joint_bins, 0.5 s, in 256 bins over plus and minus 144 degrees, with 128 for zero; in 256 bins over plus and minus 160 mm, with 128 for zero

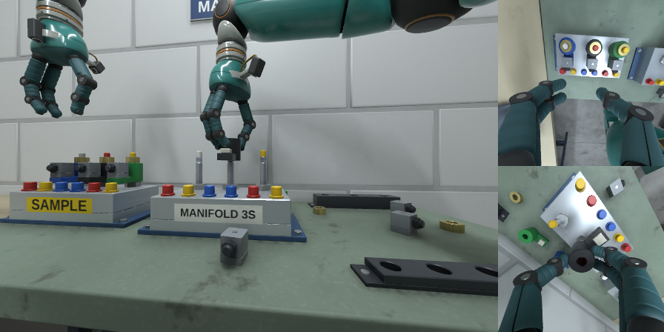R joints 135 27 -71 69 105 -102 -68, 504 77 152, 0 0 -100, -78 63 0, 29, tips 0 -24 145, 12 22 146, -12 23 146. L joints 135 97 -78 93 -69 112 -60, 463 397 218, 1 -1 -100, 0 -100 1, 44, tips 0 32 146, 12 -30 147, -12 -30 147. Torso joints 370. Base. Head 6 0. Camera 183 9 105, 99 10 0, 10 -99 0

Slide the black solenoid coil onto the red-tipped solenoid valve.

125 129 126 132 127 132 129 29 128 125 129 128 130 129 128 130 129 128 128 128 128 128 128 128 91 128 128 128 128 128 128 128 128 128 129 128 128 128 128 128
